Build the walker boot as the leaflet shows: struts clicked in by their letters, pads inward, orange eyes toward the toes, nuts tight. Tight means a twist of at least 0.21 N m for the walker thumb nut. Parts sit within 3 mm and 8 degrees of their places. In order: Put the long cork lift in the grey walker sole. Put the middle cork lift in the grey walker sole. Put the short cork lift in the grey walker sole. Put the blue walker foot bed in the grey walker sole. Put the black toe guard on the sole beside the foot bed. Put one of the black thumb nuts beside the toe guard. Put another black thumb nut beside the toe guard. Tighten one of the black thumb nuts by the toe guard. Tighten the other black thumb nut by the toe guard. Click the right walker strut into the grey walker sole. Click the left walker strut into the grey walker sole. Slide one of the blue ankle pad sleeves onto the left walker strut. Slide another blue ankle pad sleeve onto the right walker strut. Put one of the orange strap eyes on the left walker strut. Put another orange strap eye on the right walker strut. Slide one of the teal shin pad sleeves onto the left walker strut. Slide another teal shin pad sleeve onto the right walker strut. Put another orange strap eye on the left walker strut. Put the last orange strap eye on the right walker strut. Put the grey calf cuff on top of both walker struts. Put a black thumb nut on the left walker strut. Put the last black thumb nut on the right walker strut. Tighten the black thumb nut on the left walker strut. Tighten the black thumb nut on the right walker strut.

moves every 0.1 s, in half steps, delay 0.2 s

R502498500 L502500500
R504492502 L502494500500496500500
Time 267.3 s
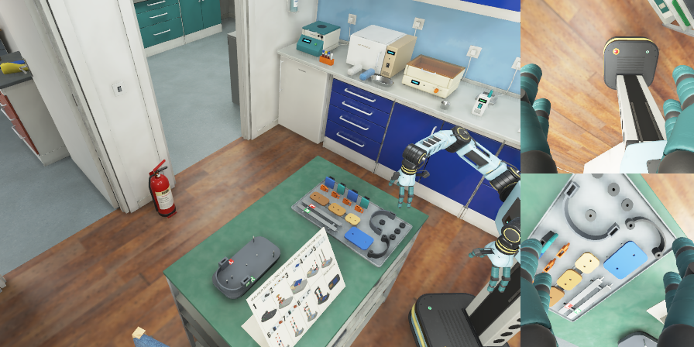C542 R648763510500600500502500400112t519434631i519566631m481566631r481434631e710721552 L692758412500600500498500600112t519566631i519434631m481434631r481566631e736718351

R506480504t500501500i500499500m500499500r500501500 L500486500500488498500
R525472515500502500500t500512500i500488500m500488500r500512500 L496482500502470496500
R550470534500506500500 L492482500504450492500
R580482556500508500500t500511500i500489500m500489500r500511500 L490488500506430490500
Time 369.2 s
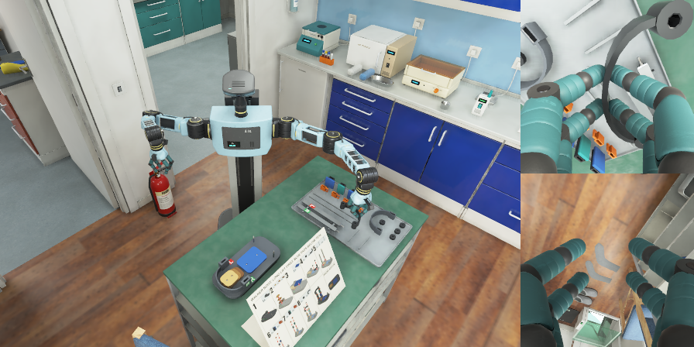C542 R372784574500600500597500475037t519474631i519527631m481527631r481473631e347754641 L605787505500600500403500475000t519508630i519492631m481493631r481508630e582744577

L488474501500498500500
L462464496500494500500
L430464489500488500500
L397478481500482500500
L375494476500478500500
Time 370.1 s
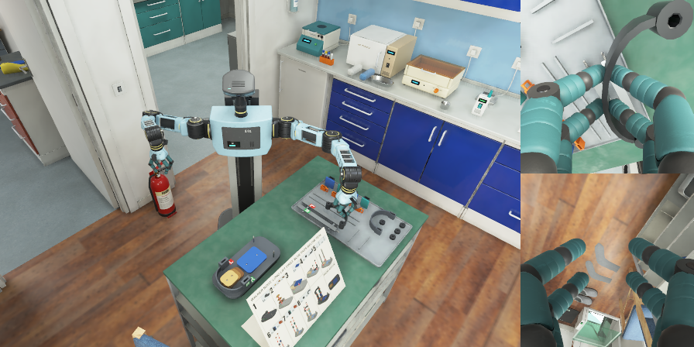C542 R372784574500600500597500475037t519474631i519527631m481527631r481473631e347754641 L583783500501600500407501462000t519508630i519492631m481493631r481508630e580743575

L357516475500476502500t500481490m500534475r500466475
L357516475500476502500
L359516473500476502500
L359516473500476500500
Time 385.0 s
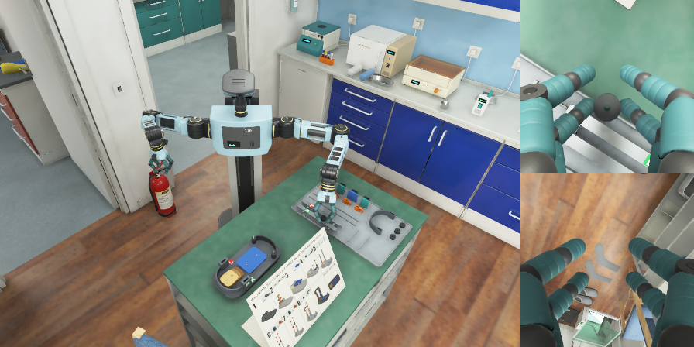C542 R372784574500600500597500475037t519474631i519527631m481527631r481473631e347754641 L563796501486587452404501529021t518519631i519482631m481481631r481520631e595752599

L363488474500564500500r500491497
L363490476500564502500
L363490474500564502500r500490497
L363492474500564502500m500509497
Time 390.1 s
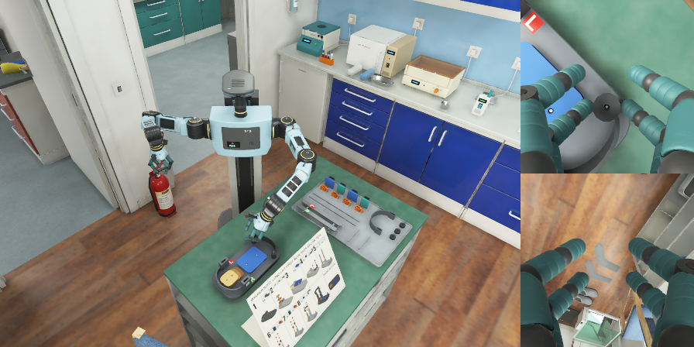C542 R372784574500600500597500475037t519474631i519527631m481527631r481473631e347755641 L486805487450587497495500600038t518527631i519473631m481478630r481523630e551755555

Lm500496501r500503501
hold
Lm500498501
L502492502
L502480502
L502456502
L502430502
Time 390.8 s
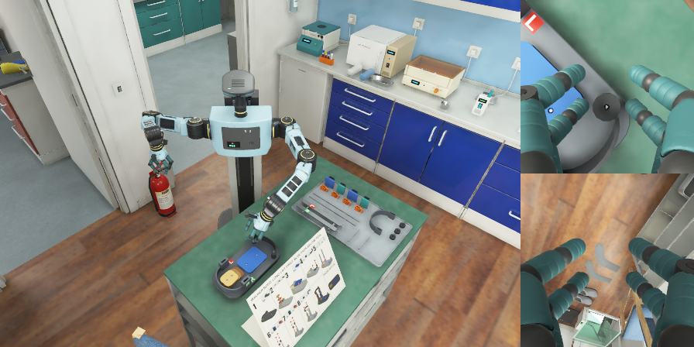C542 R372784574500600500597500475037t519474631i519527631m481527631r481473631e347755641 L486805487450587497495500600038t518527631i519473631m481473631r481526631e551755555

L502418502
L502426502
L502450502
L502474502
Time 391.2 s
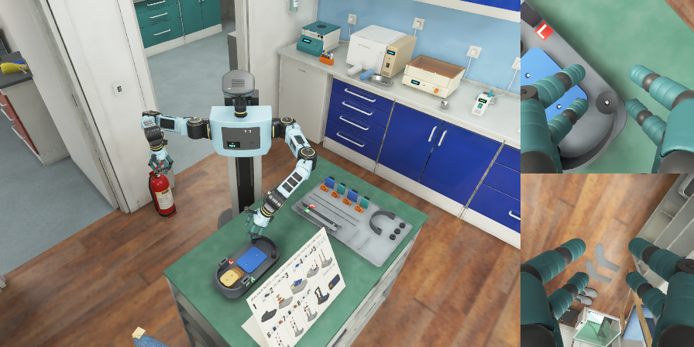C542 R372784574500600500597500475037t519474631i519527631m481527631r481473631e347755641 L486794487450587497495500600038t518527631i519473631m481473631r481527631e551750555

hold
hold
hold
hold
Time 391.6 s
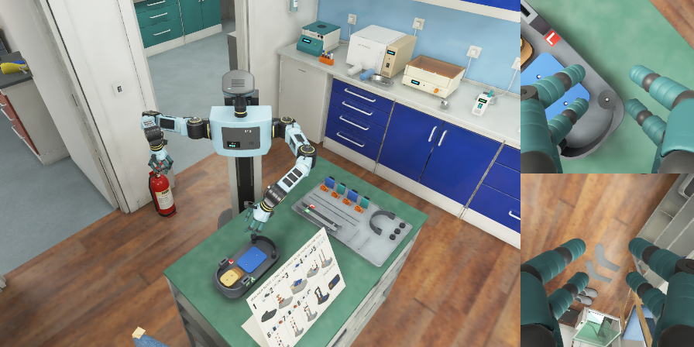C542 R372784574500600500597500475037t519474631i519527631m481527631r481473631e347755641 L486790487450587497495500600038t518527631i519473631m481473631r481527631e550749555

B497501498
B492504494
B485507489
B479511485
B472514481
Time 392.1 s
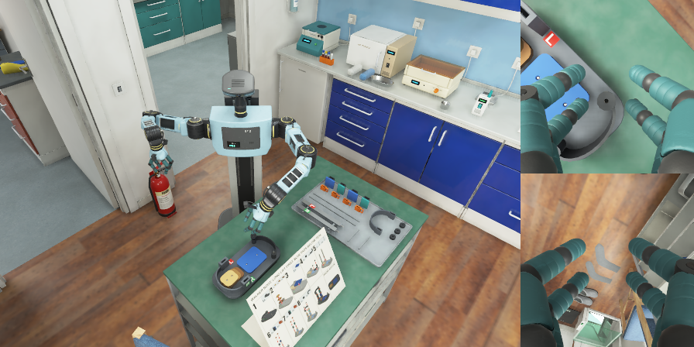C542 R372784576500600501597500474037t519474631i519527631m481527631r481473631e349755646 L485790488450587498496500600038t518527631i519473631m481473631r481527631e551748557

B466517476
B461519472
L502498504 B457522468
B452525465
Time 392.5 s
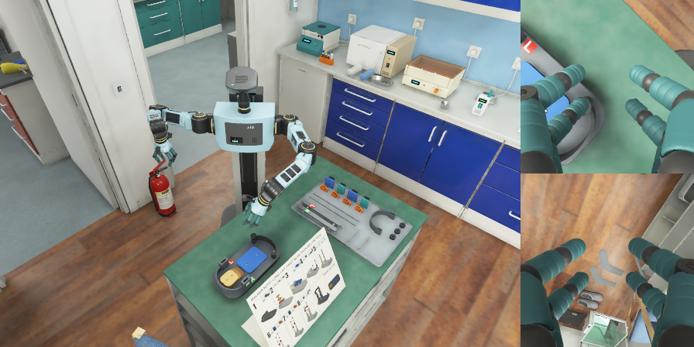C542 R374784591500600500595500470037t519474631i519527631m481527631r481473631e353755661 L483790498450587500501500600038t518527631i519473631m481473631r481527631e552748563

B447527462
B443529459
B440531456
B437533454
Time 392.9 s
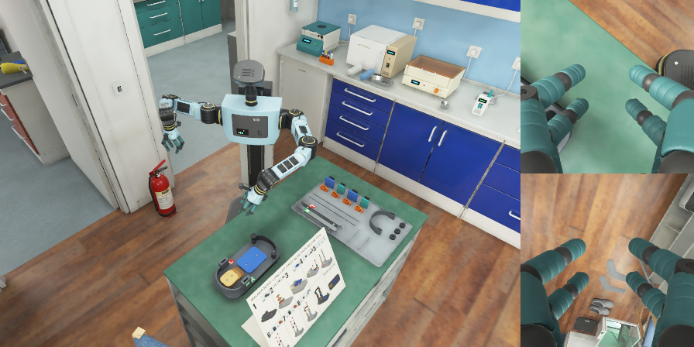C542 R380784620500600500592500460037t519474631i519527631m481527631r481473631e366755691 L479790516450587505511500599038t518527631i519473631m481473631r481527631e554748574

B435534453
B433535451
B432536450
B431537450
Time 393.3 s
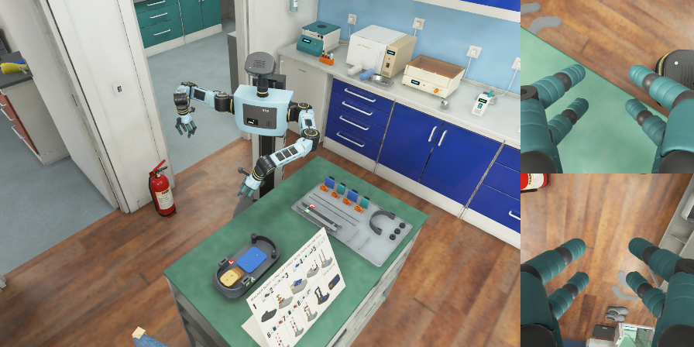C542 R392784657500600500586500449037t519474631i519527631m481527631r481473631e387755729 L477790542451587511523500597038t518527631i519473631m481473631r481527631e558748590

B431537450
B431536450
B433535451
B435534453
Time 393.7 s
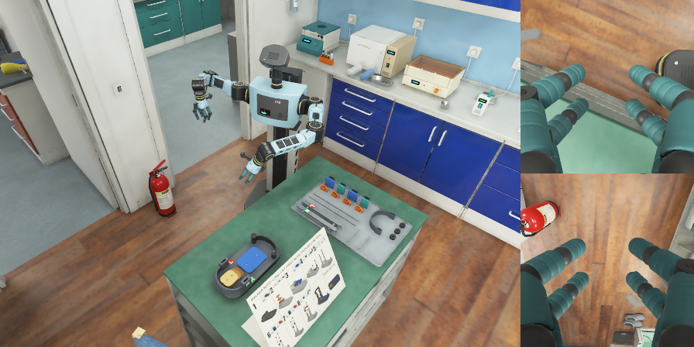C542 R411784696500600500578500437037t519474631i519527631m481527631r481473631e416755768 L478790570454587518537500593038t518527631i519473631m481473631r481527631e566749605

B437533454
B439532456
B443530458
B447528461
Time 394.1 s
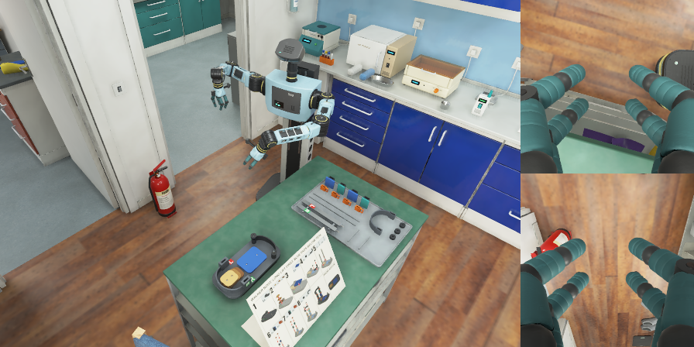C542 R436784734500600500567500426037t519474631i519527631m481527631r481473631e457755808 L484790599457587525550500586038t518527631i519473631m481473631r481527631e577749623

B451525464
B455523468
B460520472
B466517476
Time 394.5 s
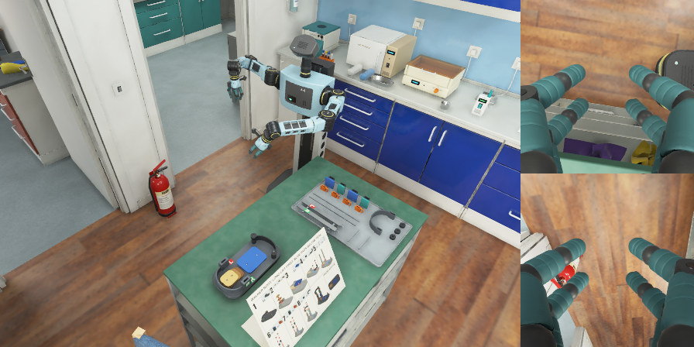C542 R456784756500600500560500420037t519474631i519527631m481527631r481473631e479755824 L491790617459587529559500581038t518527631i519473631m481473631r481527631e583749630

B472514480
B478511484
B484508488
B490504493
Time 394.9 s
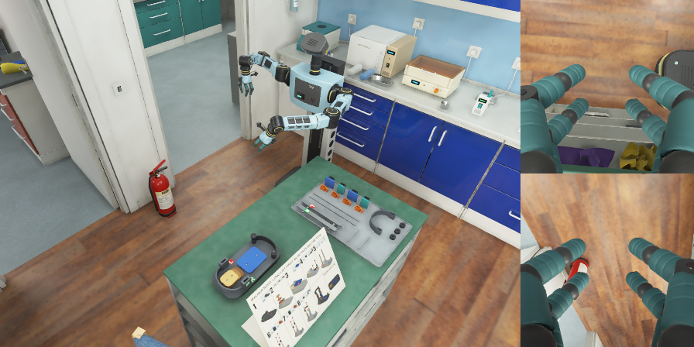C542 R472784772500600500554500416037t519474631i519527631m481527631r481473631e500755838 L497790630461587532564500577038t518527631i519473631m481473631r481527631e590749636

B496503497
B499509500
B500521500
B500535500
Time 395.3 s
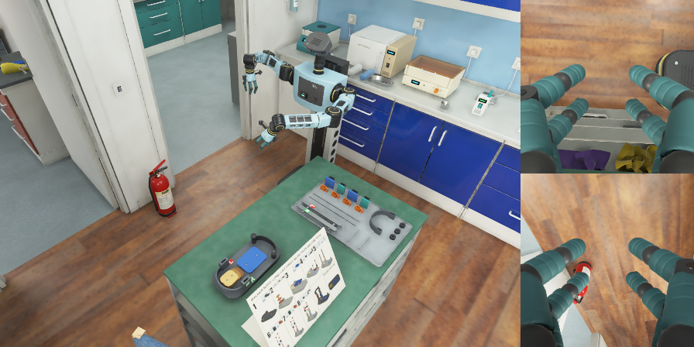C542 R478784776500600500552500415037t519474631i519527631m481527631r481473631e508755841 L499790634462587533566500575038t518527631i519473631m481473631r481527631e593749638

B500547500
B500557500
B499564500
B499567500
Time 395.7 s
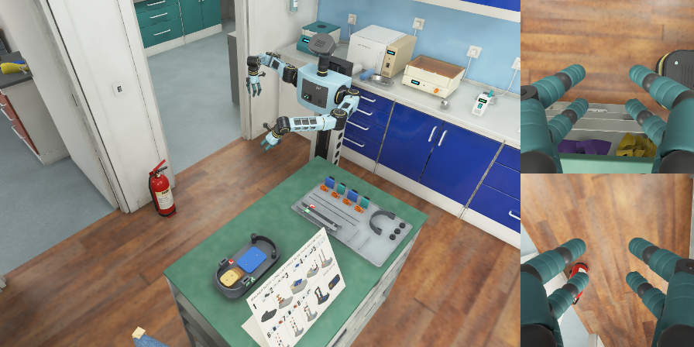C542 R486784768500600500552500415037t519474631i519527631m481527631r481473631e516755833 L507790626463587533566500575038t518527631i519473631m481473631r481527631e602749629

B499566500
B500562500
B499556500
B499547500
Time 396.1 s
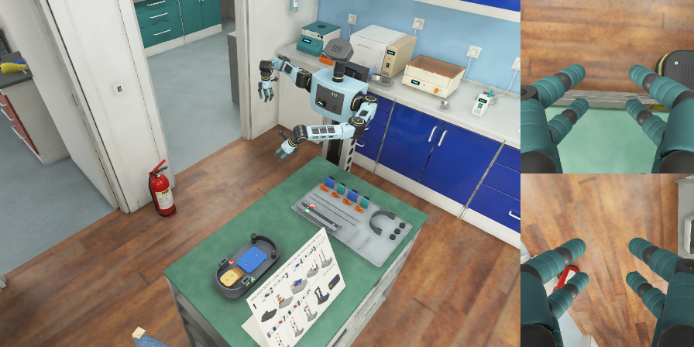C542 R506784749500600500552500415037t519474631i519527631m481527631r481473631e536755815 L527790607462587533566500575038t518527631i519473631m481473631r481527631e621748612

B500536500
L500498506500500500500 B500522500
hold
hold
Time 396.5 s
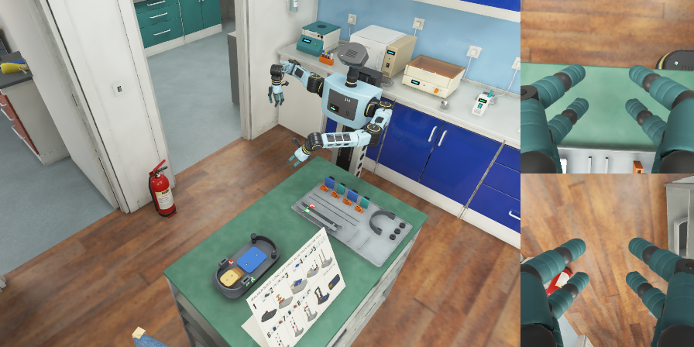C542 R522783734500600500552501415037t519474631i519527631m481527631r481473631e552755800 L543790592462586533566500575038t518527631i519473631m481473631r481527631e637748597

hold
hold
hold
hold
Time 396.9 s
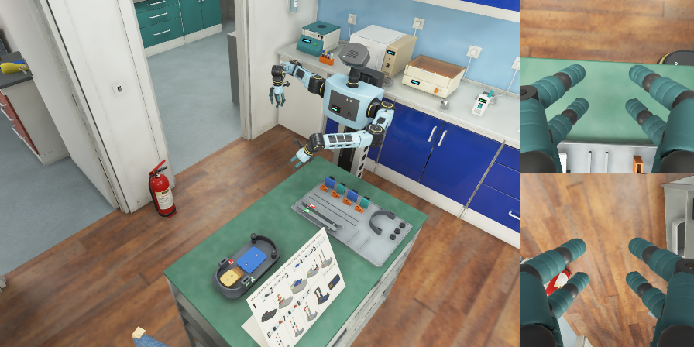C542 R522784735500600500552500415037t519474631i519527631m481527631r481473631e552755800 L542790593462587533566500575038t518527631i519473631m481473631r481527631e637749597

hold
hold
L504486500500498500500
L512474495500496500500t500499500m500501500
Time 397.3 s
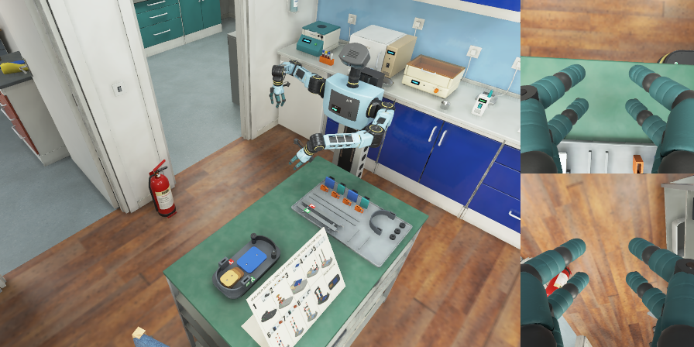C542 R522784734500600500552500415037t519474631i519527631m481527631r481473631e552755800 L543790592462586533566500575038t518527631i519473631m481473631r481527631e637749597

L531466475500484500500t500496499i500506499m500507499r500494499
L556466455500470500500t500497500i500503500m500502500r500498500
L579480434500454500500t500495499i500508499m500508498r500492499
L598498418500444500500t500501500i500499500m500499500r500501500
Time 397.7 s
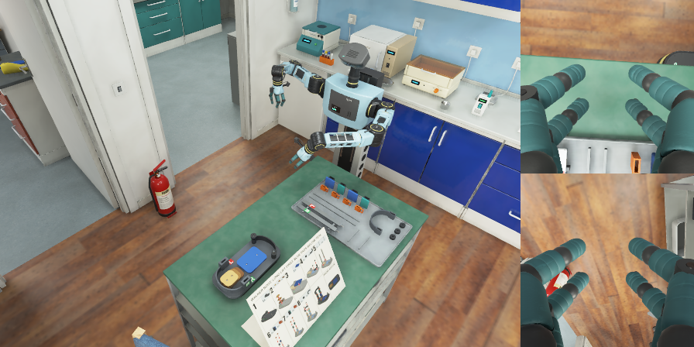C542 R522784735500600500552500415037t519474631i519527631m481527631r481473631e552755800 L545786591461587531562500578034t518525631i519475631m481476631r481525630e642747594

L608514411500438500500t500501500i500499500
L610520407500436500500i500498501r500503501
L610522407502436500500
L610520407502436500500e606504499
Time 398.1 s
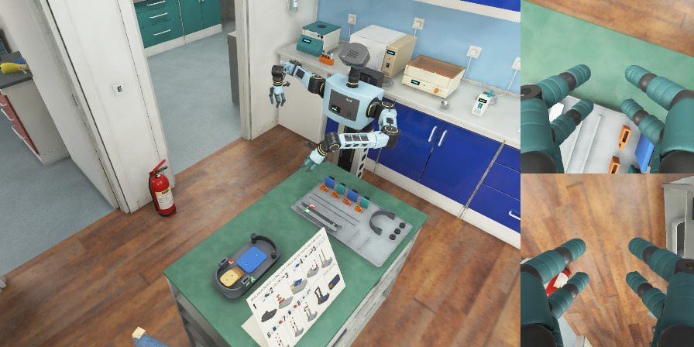C542 R522784734500600500552500415037t519474631i519527631m481527631r481473631e552755800 L560786577453587517535501594031t518524631i519476630m481477631r481523630e662747589

L610522407500434500500e596500504
L608520407500434500500
L608522407500434498500
L608522407500434498500
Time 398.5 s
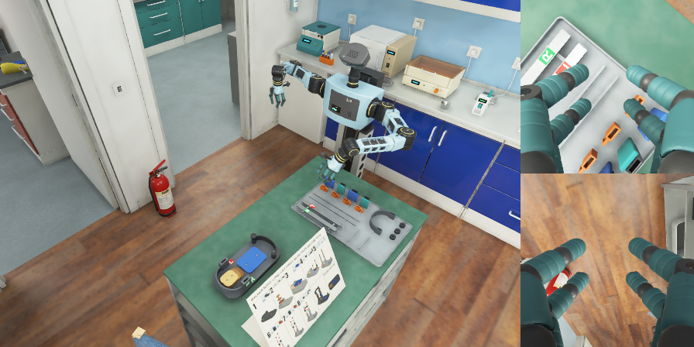C542 R522784734500600500552500415037t519474631i519527631m481527631r481473631e552755800 L576789563449586502503500600032t518524631i519476631m481476631r481525631e675747589

L608522407500434498500
L608522407500434500500
L606522407500436500500
L606522407498436500500
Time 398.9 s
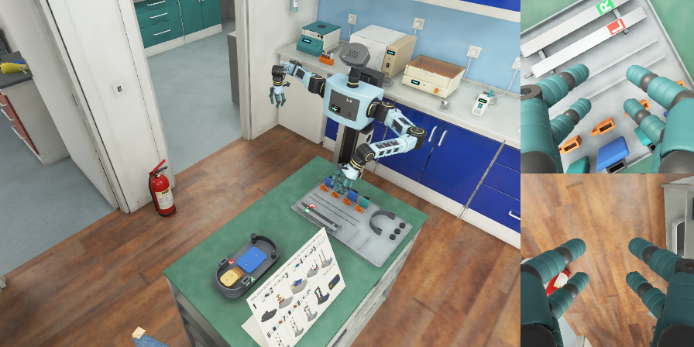C542 R522784734500600500552500415037t519474631i519527631m481527631r481473631e552755800 L593793548453586483466500594032t518524631i519476631m481476631r481525631e688749592

L606520405498434498500
L606520405498434498500
L606520407500434498500e508498504
L604522407500434498500
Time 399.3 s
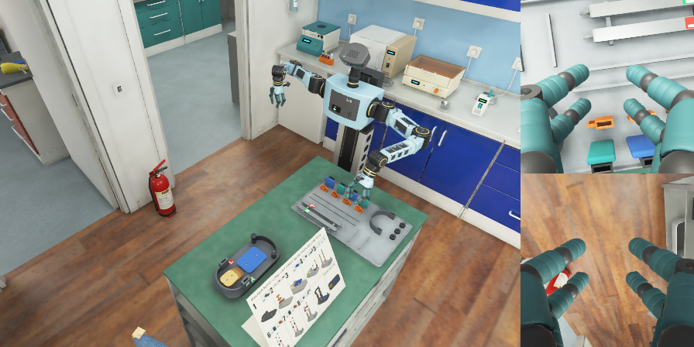C542 R522784734500600500552500415037t519474631i519527631m481527631r481473631e552755800 L613797530463586466431499573032t518524631i519476631m481476631r481525631e696751594

L604520405500434500500
L604522405498434498500
L604522405498434498500
L602524409498434498500
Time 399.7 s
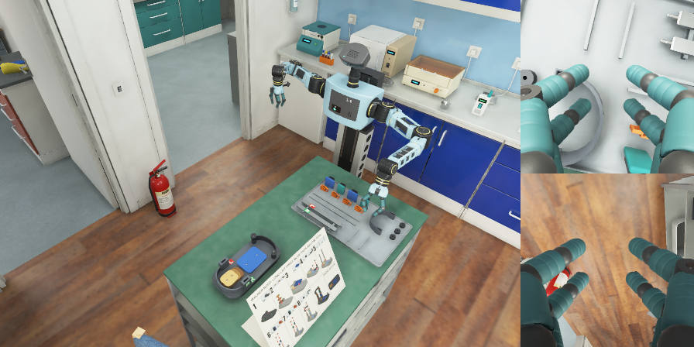C542 R522784734500600500552500415037t519474631i519527631m481527631r481473631e552755800 L631801514478587456410499543032t518524631i519476631m481476631r481525631e695751594

L592536418498442498500
L575546431498452498500
L550548454498468498500
L527542475498482500500
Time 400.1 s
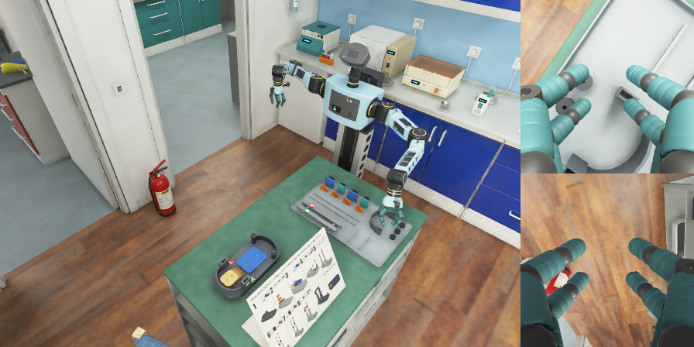C542 R522784734500600500552500415037t519474631i519527631m481527631r481473631e552755800 L648806499495587451400499509032t518524631i519476631m481476631r481525631e688752592

L510528492
L502514500498498500500
L500504502
hold
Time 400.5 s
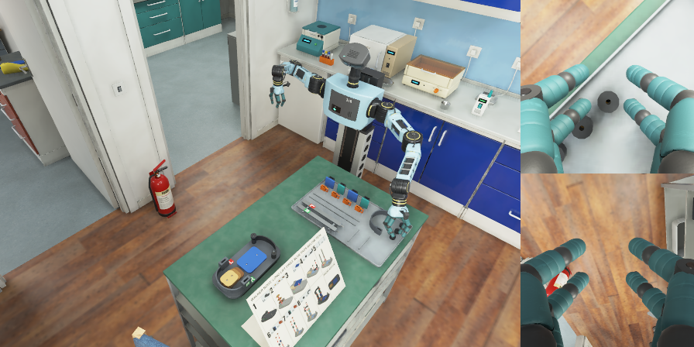C542 R522784734500600500552500415037t519474631i519527631m481527631r481473631e552755800 L653812494501587450400499498032t518524631i519476631m481476631r481525631e685754591

hold
hold
hold
hold
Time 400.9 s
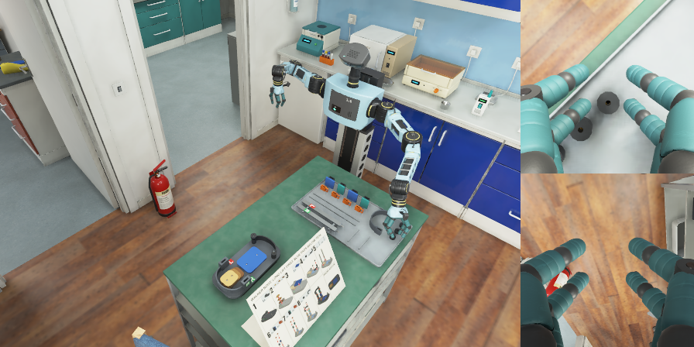C542 R522784734500600500552500415037t519474631i519527631m481527631r481473631e552755800 L653813494501587450400500497032t518524631i519476631m481476631r481525631e684755591

L500498504
hold
L500498504
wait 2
L500504502
L500512502
L500526500
L502534500
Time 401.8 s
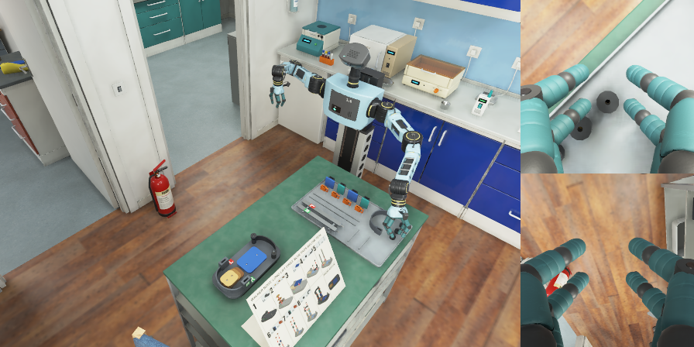C542 R522784734500600500552500415037t519474631i519527631m481527631r481473631e552755800 L652813494501587450400500497032t518524631i519476631m481476631r481525631e685755591

L502534500
L502528502
L502516502
hold
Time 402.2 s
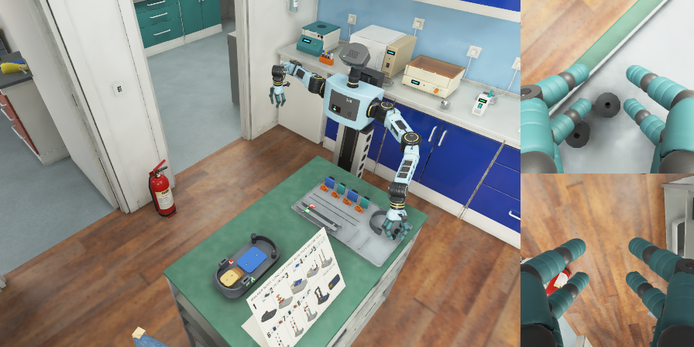C542 R522784734500600500552500415037t519474631i519527631m481527631r481473631e552755800 L652818494501587450400500498032t518524631i519476631m481476631r481525631e683756590

hold
L500498502t500496500i500505500m500504500r500495500
hold
Lt500496500m500504500r500495500
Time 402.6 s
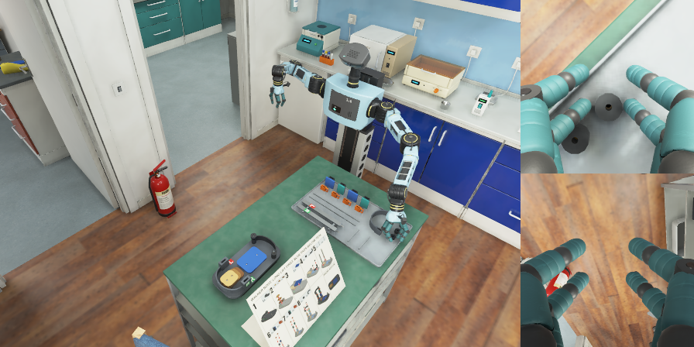C542 R522784734500600500552500415037t519474631i519527631m481527631r481473631e552755800 L653820494501587450400500498031t518524631i519477631m481476631r481524631e683757590

Lt500499500i500503499r500497499
Lt500496499i500507498m500507498r500493498
Lt500493498i500512496m500512496r500487496
Lt500492497i500514495m500515495r500486495
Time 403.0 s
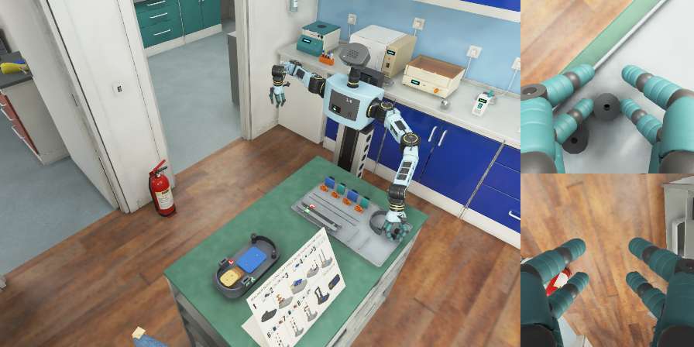C542 R522784734500600500552500415037t519474631i519527631m481527631r481473631e552755800 L652820494501587450400500498023t518520631i519481631m481479631r481520631e683757590

Li500510496m500513495
Lt500504502i500492503m500501501r500500501
L500486502
L502470502m500502501
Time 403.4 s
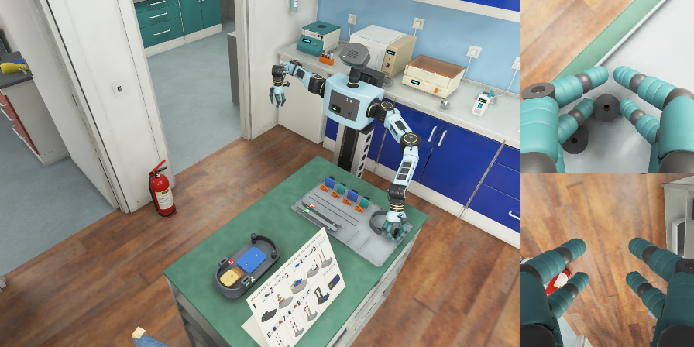C542 R522784734500600500552500415037t519474631i519527631m481527631r481473631e552755800 L652820494501587450400500498004t518513628i519493627m481480631r481519631e683757590

L502440502r500498500
L502414504r500497499
L500384502m500503499
L500364502r500496499e504452504
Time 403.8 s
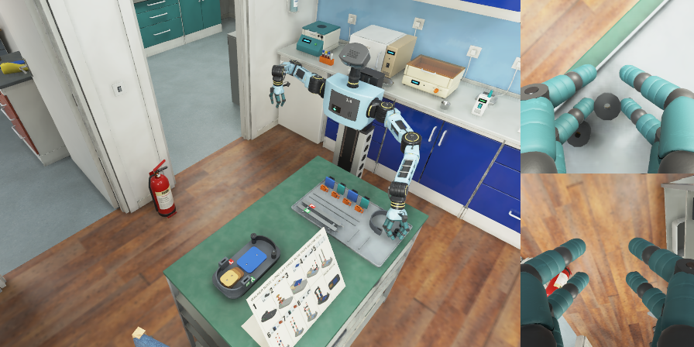C542 R522784734500600500552500415037t519474631i519527631m481527631r481473631e552755800 L652813494501587450400500498020t518518631i519482631m481480632r481521632e685755591

L500354502m500504499r500496499
L502350502
L502350502m500504499
L500350502m500504498r500495498
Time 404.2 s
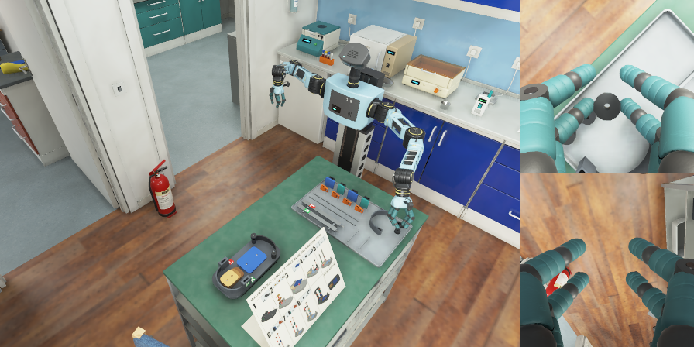C542 R522784734500600500552500415037t519474631i519527631m481527631r481473631e552755800 L653790494501587450400499498020t518518631i519482631m481480632r481520632e685747591

L500356504m500505498
L500368504
L500396504500500498500r500495498
L500428502
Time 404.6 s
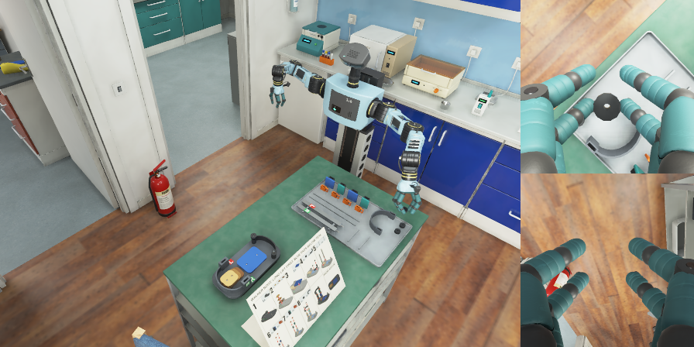C542 R522784734500600500552500415037t519474631i519527631m481527631r481473631e552755800 L652766494500587450400499498020t518518631i519482631m481480631r481520631e678738591

L500460502m500506498r500494498
hold
hold
hold
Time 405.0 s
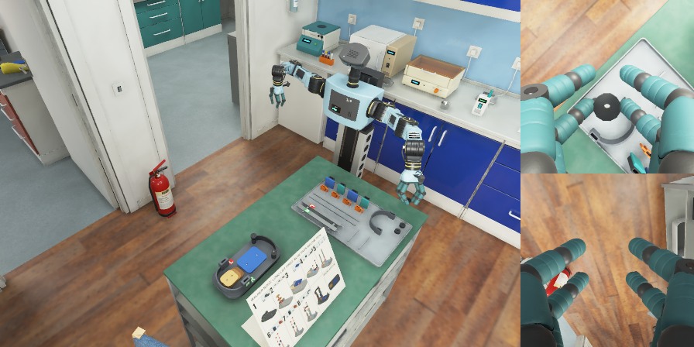C542 R522784734500600500552500415037t519474631i519527631m481527631r481473631e552755800 L652757494501587450400500498020t518518631i519482631m481480631r481520631e672734592

Lr500493499
hold
Lm500507499 B499496500
B497486500
Lm500507498 B493472500
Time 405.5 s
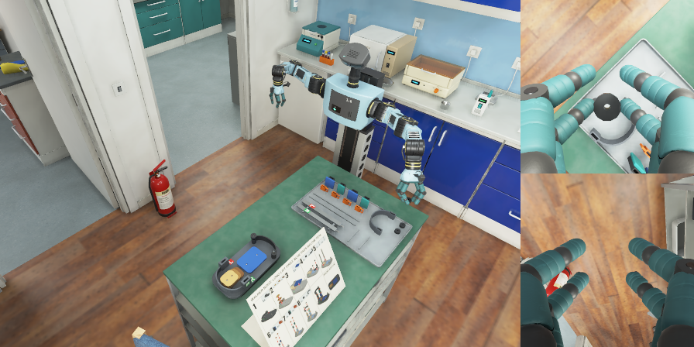C542 R522784734500600500552500415037t519474631i519527631m481527631r481473631e551755800 L652757494501587450400500498020t518518631i519482631m481480631r481520631e671734592

Lr500492498 B489458501
Lm500508498 B486447501
B485441500
Lm500508498r500492497 B485441500
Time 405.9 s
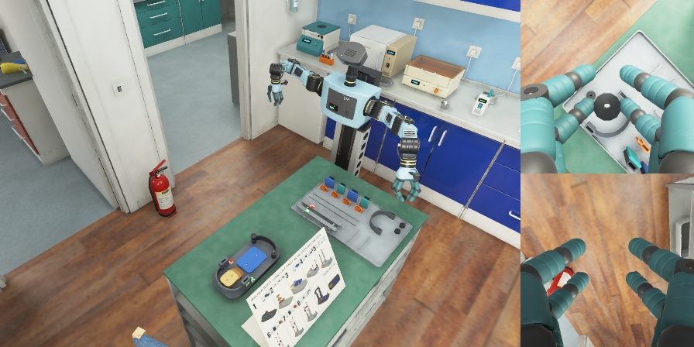C542 R516783744500600501552500415037t519474631i519527631m481527631r481473631e543755814 L646758504501587451400500498020t518518631i519482631m481481631r481520632e664734605

B487445500
Lm500508497 B489453501
Lr500492497 B491465500
Lm500509497r500491497 B495480500
